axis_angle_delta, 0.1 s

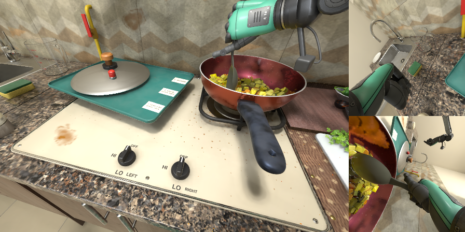R 682 -159 198, 89 3 -46, -3 100 1, 0, tips 62 98 78, 23 46 56, 5 44 53, -13 42 48, -29 41 49. L 617 517 196, -2 0 -100, -71 -70 2, 0, tips 21 -44 81, 18 -48 124, 6 -44 74, -10 -40 66, -22 -38 60. Base. Head 0 24. Camera 218 0 304, 76 0 -65, 0 -100 0

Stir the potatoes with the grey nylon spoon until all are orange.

right position: -0.4 -2.6 -0.2; rotation: -0.39 0.88 0.28 0.3; thumb: 0.2 -0.2 0.2; index: 0.0 0.2 -0.1; middle: 0.0 0.2 0.0; ring: 0.0 0.2 -0.1; little: 0.0 0.1 -0.1
left position: 0.0 0.0 0.0; thumb: 0.0 -0.1 0.0; index: -0.1 0.0 -0.1; middle: 0.0 0.0 0.0; ring: 0.0 0.0 0.0; little: 0.0 0.0 0.0
base: 0.0 0.0 0.0
